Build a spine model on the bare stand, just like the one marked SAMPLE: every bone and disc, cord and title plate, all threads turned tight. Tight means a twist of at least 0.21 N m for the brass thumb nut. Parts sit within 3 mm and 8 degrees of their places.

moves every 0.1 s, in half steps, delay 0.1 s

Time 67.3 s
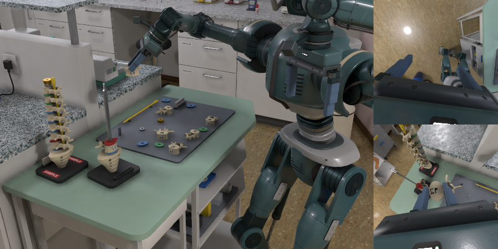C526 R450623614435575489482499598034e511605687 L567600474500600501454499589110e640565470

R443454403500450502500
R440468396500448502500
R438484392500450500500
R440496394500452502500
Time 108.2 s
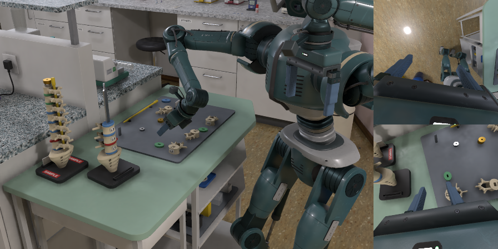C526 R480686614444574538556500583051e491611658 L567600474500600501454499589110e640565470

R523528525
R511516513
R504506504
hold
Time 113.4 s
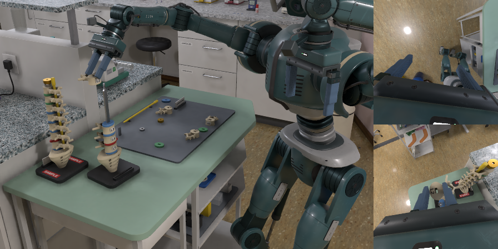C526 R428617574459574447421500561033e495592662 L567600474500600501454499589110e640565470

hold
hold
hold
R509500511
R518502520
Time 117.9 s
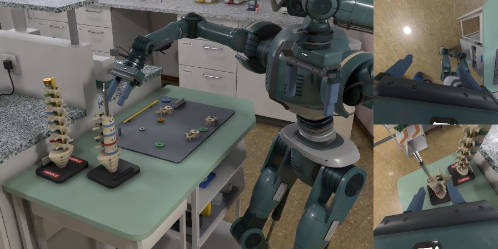C526 R439646594452573452429500570059e508604684 L567600473500600501454499589110e640564470

R526518622500558498500
R526534622500560500500
R526544622500560500500
R526550620500560498500
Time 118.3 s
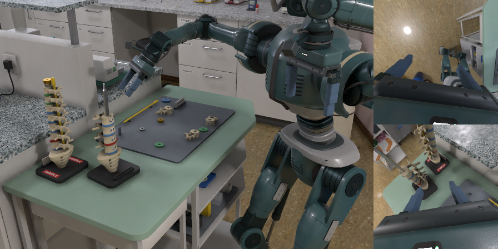C526 R445648619437573475463500593065e522610696 L567600474500600501454499589110e640565470

R528550620500560498500
R528548620502560498500e554520522
R528548622502560498500e550520520
R528548618500558500500e543516513
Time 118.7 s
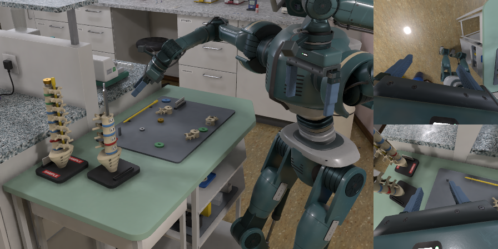C526 R450658645433574504506500600065e535614702 L567600473500600501454499589110e640565470

R528548618500558500500
R528548620500558498500
R528548618500558498500
R530550620500560498500
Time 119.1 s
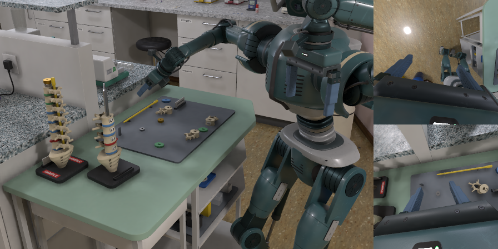C526 R456668671440574532547500588065e543616705 L567600473500600501454499589110e640565470

R530546618500560500500e512510501
R531546616500558500500
R530548618500558500500
R532548619500558498500
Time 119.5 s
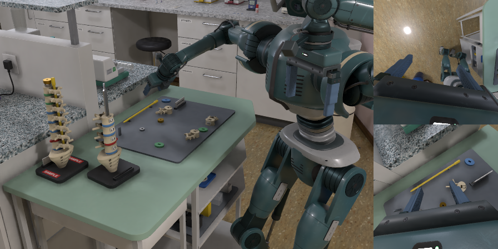C526 R462678697460574554581501559065e546617705 L567600473500600501454499589110e640565470

R533548617500560498500e476488495
R529544612500558500500e465486492
R529544610500556500500e457484489
R526540600500550500500e453484486
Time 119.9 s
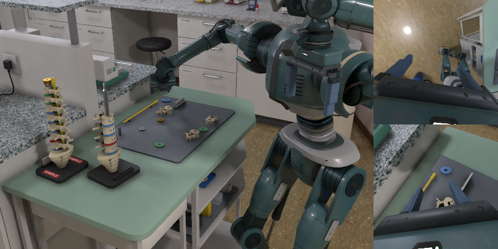C526 R469688722487574566598500519065e542615704 L567600474500600501454499589110e640564470

R522532583498542500500e452486484
R515524560498530500500
R509516539500520500500
R506508521500510500500
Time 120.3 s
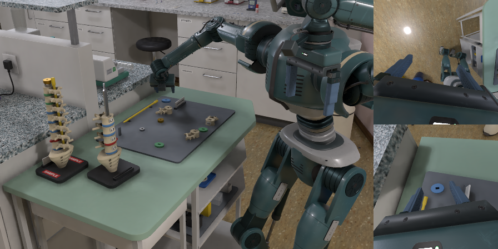C526 R474696741508575566599500488065e532613701 L567600474500600501454499589110e640564470

R501502506500504500500
hold
hold
hold
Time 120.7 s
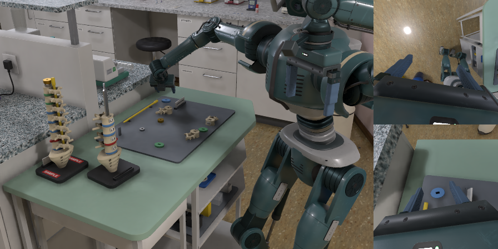C526 R474697743512574566598500483065e530613700 L567600474500600501454499589110e640564470

hold
R500518502500500500496
R498536502500502500492
R496542502
R496540502
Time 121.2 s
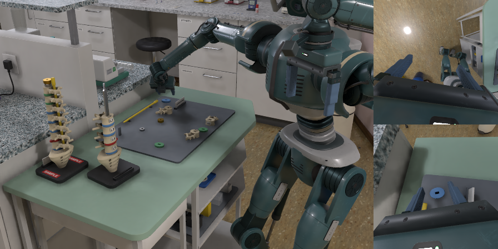C526 R474700743512574566598500482057e527613698 L567600473500600501454499589110e640564470

R498530502
R498518500
R500508498
hold
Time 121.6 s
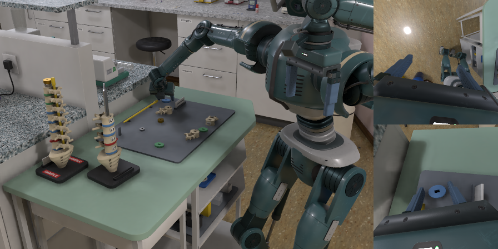C526 R474707744512574566598500482057e521615695 L567600474500600501454499589110e640564470

R500500500
R500500500500500500485
hold
hold
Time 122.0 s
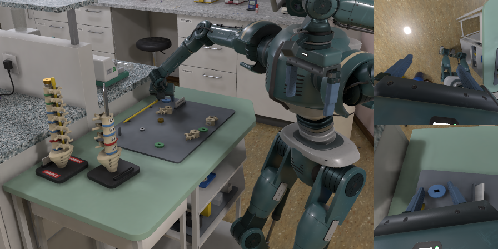C526 R474707743512574566598500482056e521615695 L567600474500600501454499589110e640564470

hold
hold
hold
R498482500500500500497
R496462496
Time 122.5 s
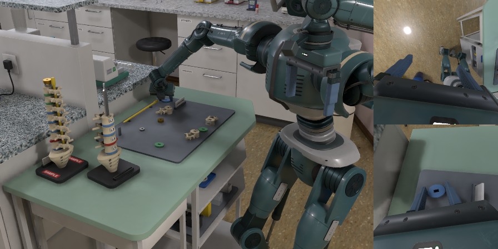C526 R474707743512574566598500482045e521615695 L567600474500600501454499589110e640564470

R486448478500496500500
R475444457500490500500
R460442431500484500500
R448442413500482500500
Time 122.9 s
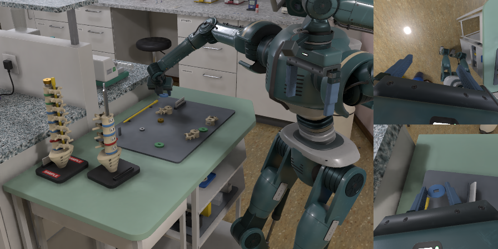C526 R471697739510575566599500485045e527613699 L567600474500600501454499589110e640564470

R441440404502480500500
R441442402502478500500
R441442400500478500500
R441442402500478500500
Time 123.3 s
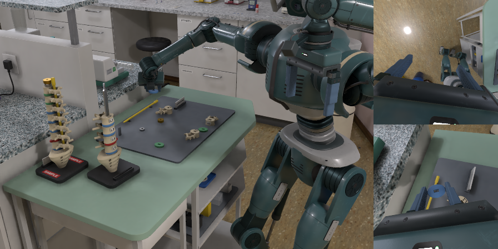C526 R459685719500574567600500500045e526612698 L567600473500600501454499589110e640564470

R439442400500478498500
R441444402500478498500
R443442403500478500500
R447442401500478500500
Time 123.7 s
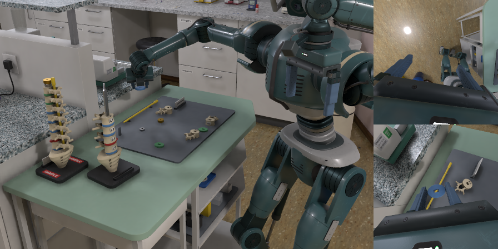C526 R447673698489574566599500516045e518611693 L567600473500600501454499589110e640564470

R456444398500480500500e456484461
R462444395500480500500e459478459
R473442392500478500500e459478459
R481442391500478500500e463482459
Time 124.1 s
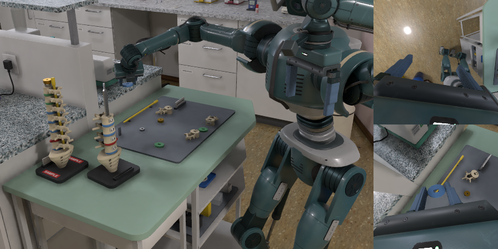C526 R437660676479575563595500531045e509608685 L567600474500600501454499589110e640564470

R487444388500478502500e465478458
R491446388500480500500
R491444386500478500500
R491442386500478500500
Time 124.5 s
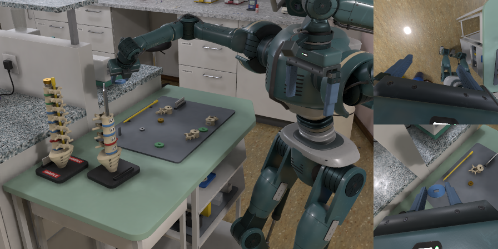C526 R434648652469574559589500546045e501603676 L567600474500600501454499589110e640564470

R491442386500478500500
R491444386500480500500
R491444386500478500500
R492444384500478500500e479458423
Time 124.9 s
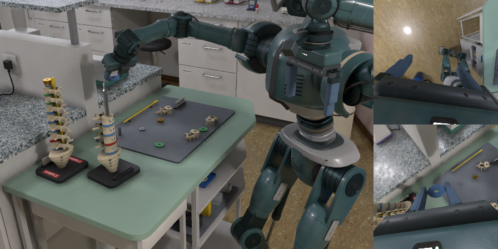C526 R433636627460574554580500560045e494598662 L567600474500600501454499589110e640564470

R489448386500478500500e483456419
R483452385500478502500e486464414
R479464389500480500500
R476474398500482500500
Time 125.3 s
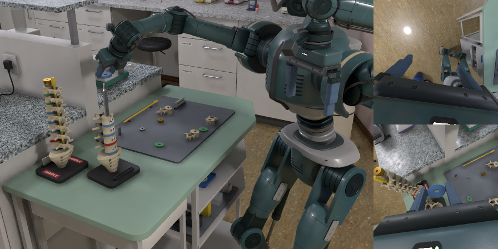C526 R430625603452574546569500572045e490590645 L567600473500600501454499589110e640564470

R479486421500486500500
R486492452500490502500
R492496479
hold
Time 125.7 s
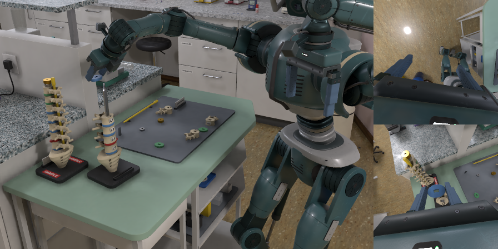C526 R426621585448574541561499579045e489588630 L567600473500600501454499589110e640564470

hold
hold
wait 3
R514502498
R531502496498500498500
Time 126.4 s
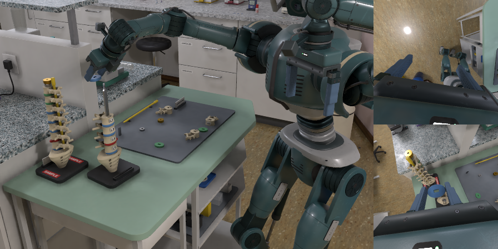C526 R426621585447574541561500579045e489588630 L567600474500600501454499589110e640564470

R533504496
R527506497e503490508
R516510498e504488504
R506512499e502492500
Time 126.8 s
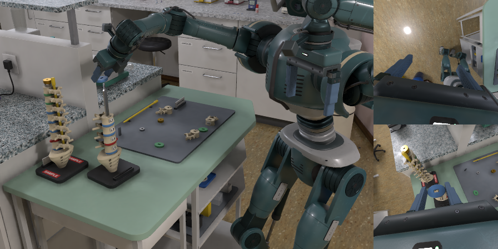C526 R432622584447575540561500579045e489587632 L567600474500600501454499589110e640564470

R500514500e500498500
R498512500
hold
R500502500
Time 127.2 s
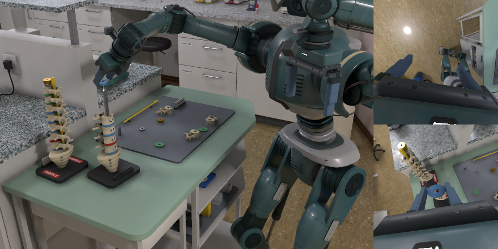C526 R433625584447575540561500579045e489586632 L567600474500600501454499589110e640564470

hold
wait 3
R500512500
R500526500
R500544500
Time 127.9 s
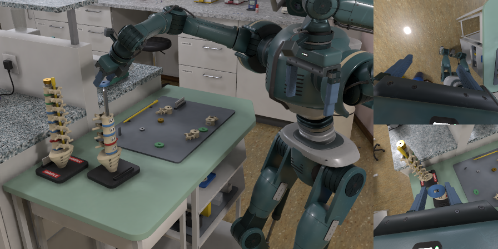C526 R433626584448575540561500579045e489587632 L567600473500600501454499589110e640564470

R500560500
R498578500
R498588500
R498580500
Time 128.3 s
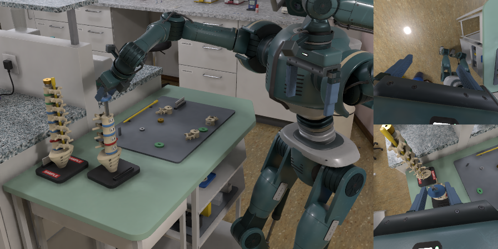C526 R433640584448575540561500579045e488592633 L567600474500600501454499589110e640564470

R498564500
R500540500
R500522500
R500508500
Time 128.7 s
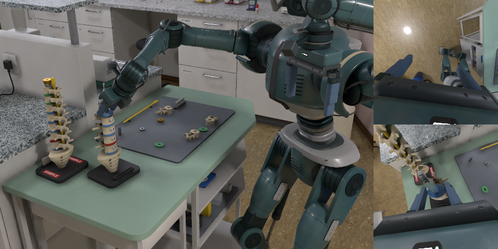C526 R433652584448575540561500579045e487599632 L567600473500600501454499589110e640564470

hold
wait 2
R498502500500500500514
hold
hold
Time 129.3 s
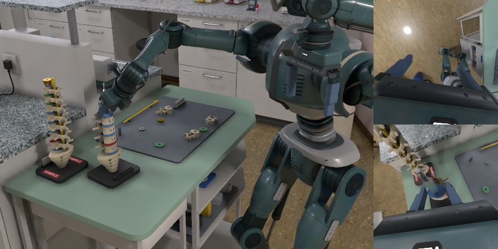C526 R433653584448575540561500579051e487599632 L567600474500600501454499589110e640564470

hold
R509492493
R524480483
R542474485500496500500
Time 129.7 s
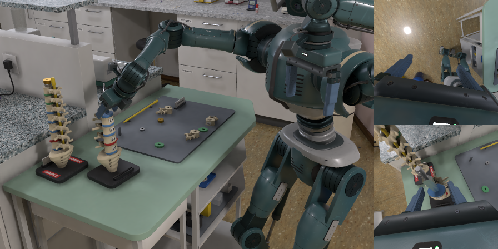C526 R434652583448575540561500579059e487599632 L567600474500600501454499589110e640564470

R556476503498492498500
R562484536498486496503
R564494568498480496500e518486603
R564506592496476496503
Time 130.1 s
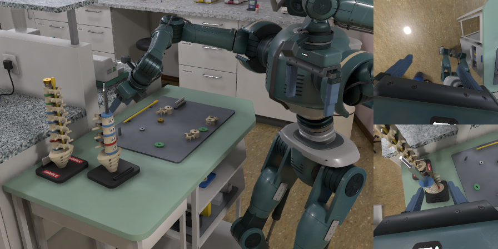C526 R446647586445576535554500584062e487596638 L567600473500600501454499589110e640564470

R556518601497476494500
R546528606499476494500
R537538611499474494500
R531544610499474494500
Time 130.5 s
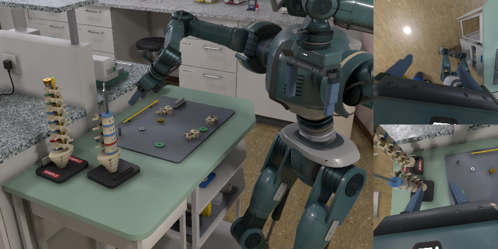C526 R457651608442578523538500593063e496598666 L567600473500600501454499589110e640565470

R525550610499474494500
R523552611499474494500
R523550611499474494500
R521550611499474494500
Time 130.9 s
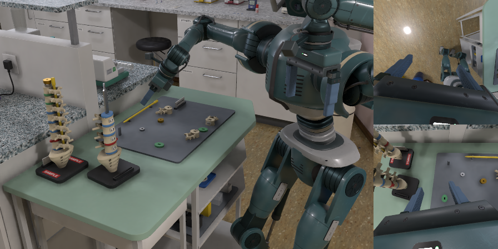C526 R462662632443581511519500598063e518609693 L567600473500600501454499589110e640565470

R521550611501474494500e645544553
R521550613501474494500
R521550609500474496500
R523550611500474496500
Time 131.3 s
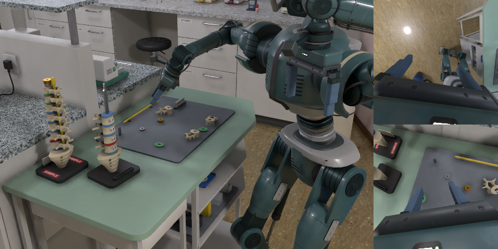C526 R466672656445584500500500600063e549618706 L567600474500600501454499589110e640565470

R523550611501474494500e586496504
R521548613501474494500e563496499
R521550611503472494500e542492499
R521548609502472496500e529500497
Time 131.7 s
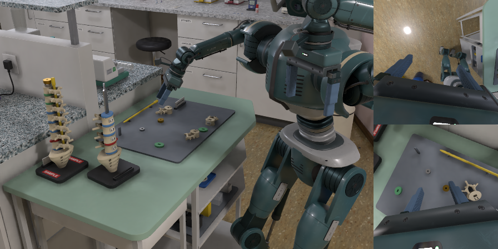C526 R471683680450586489481501598063e568618707 L567600473500600501454499589110e640565470

R522548607502474496500e512512497
R519544595502476496500e500518498
R517536579502480496500e496524498
R511526558502486498500
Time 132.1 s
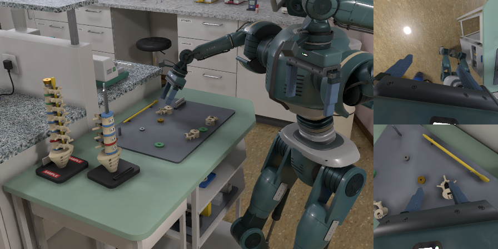C526 R475692702455588482463500593063e571620707 L567600474500600501454499589110e640565470

R508518537502490498500
R504508519
hold
hold
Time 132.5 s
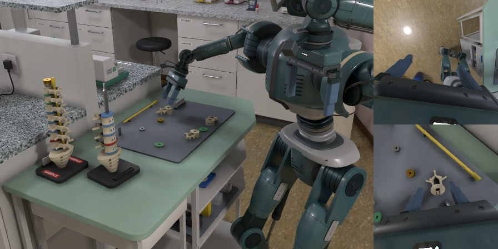C526 R477695709457588480458500591063e570623706 L567600474500600501454499589110e640564470

R500500500
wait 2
R500520500500500500496
R502538502500502500492
R502544502
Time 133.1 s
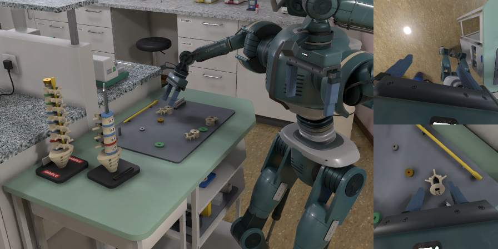C526 R477698709457588480458500591056e570623706 L567600473500600501454499589110e640564470

R502540502500502500500
R500528500
R500518500
hold
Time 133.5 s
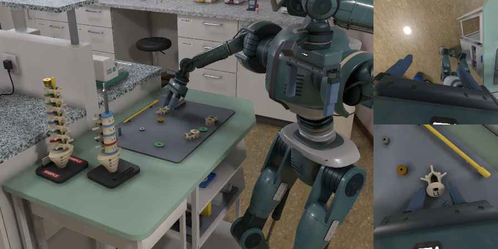C526 R477706710457588481459500591055e568625706 L567600474500600501454499589110e640564470

R500504500
hold
R500500500500500500484
hold
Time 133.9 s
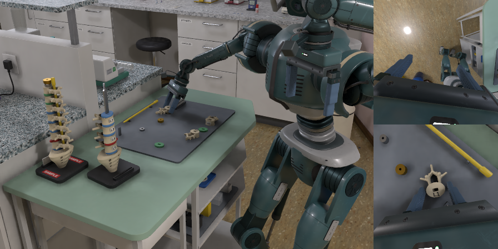C526 R477706710457588481459500591055e567626706 L567600473500600501454499589110e640564470

hold
hold
hold
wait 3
R500480500e506498501
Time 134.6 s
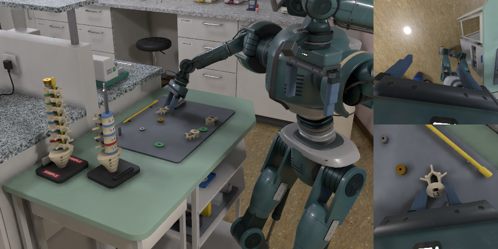C526 R477706710457588481459500591043e567626706 L567600473500600501454499589110e640564470

R498460496500502500500e514488502
R491442477500506500500e514472504
R481432457500512500500e507462505
R470424434500518498500e495460505
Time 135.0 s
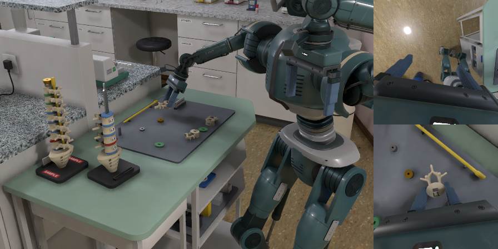C526 R476697707456588482462500593043e569623706 L567600474500600501454499589110e640564470

R463422417500522498500
R458420408500526500500
R459422406498526500500e463478504
R459422406498526500500e450494500
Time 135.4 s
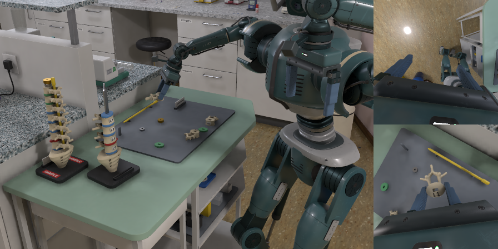C526 R468680689454588490478499598043e566614707 L567600473500600501454499589110e640564470

R458422408498526500500e436500496
R458418408500526502500
R458422408500526500500
R458424408500526500500
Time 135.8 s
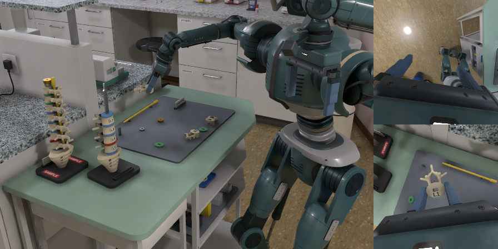C526 R459663669453588499497499600043e553613707 L567600474500600501454499589110e640564470

R459424406498526500500
R457430404498526500500
R455436402500526500500
R454440398500526500500
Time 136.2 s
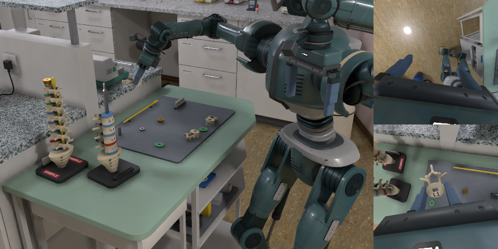C526 R450648648454588507516500599043e530610700 L567600474500600501454499589110e640564470

R454444396500526500500
R454450394500524500500
R452452392500524502500e408466392
R452452392500526502500e419458382
